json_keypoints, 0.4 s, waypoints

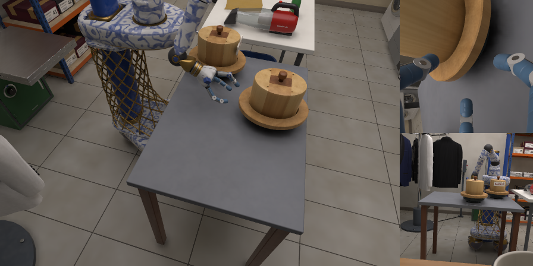R 502 -249 858, 88 0 -47, -47 1 -88, 74, tips 0 -45 147, 38 22 147, -39 23 146. Base. Camera 582 -1047 1540, -15 62 -77, 96 27 3
{"arm": {"points": [395.8, -248.8, 913.5, 523.8, -249.2, 898.9, 480.1, -248.7, 816.2], "thumb": [0.0, -44.6, 146.8], "index": [38.5, 22.4, 146.9], "middle": [-39.1, 22.7, 146.3]}, "base": [0.0, 0.0, 0.000]}

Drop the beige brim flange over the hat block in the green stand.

{"arm": {"points": [414.7, -248.5, 1030.8, 526.7, -249.0, 967.2, 454.2, -249.1, 908.3], "thumb": [0.0, -44.6, 146.5], "index": [38.7, 22.6, 147.0]}, "base": [0.0, -0.1, 0.000]}
